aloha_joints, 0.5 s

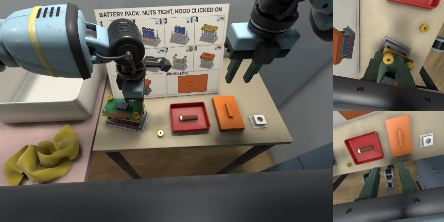R joints 119 45 -76 115 -82 103 70, 447 -193 1021, 1 1 -100, 0 -100 -1, 35. L joints 120 23 -101 101 -89 80 -14, 477 66 894, 1 0 -100, -100 3 -1, 29. Torso joints 406. Base. Head -3 58. Camera 183 -3 1297, 53 -3 -84, -5 -100 0
[2.100, 0.401, -1.756, 1.762, -1.551, 1.404, -0.245, 0.27, 2.072, 0.783, -1.325, 2.000, -1.437, 1.798, 1.230, 0.32, 0.406, 0.000, 0.000, 0.000, -0.050, 1.006]

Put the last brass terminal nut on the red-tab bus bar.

[2.121, 0.396, -1.738, 1.782, -1.531, 1.424, -0.240, 0.29, 2.071, 0.784, -1.325, 2.000, -1.437, 1.798, 1.230, 0.32, 0.406, 0.000, 0.000, 0.000, -0.050, 1.004]
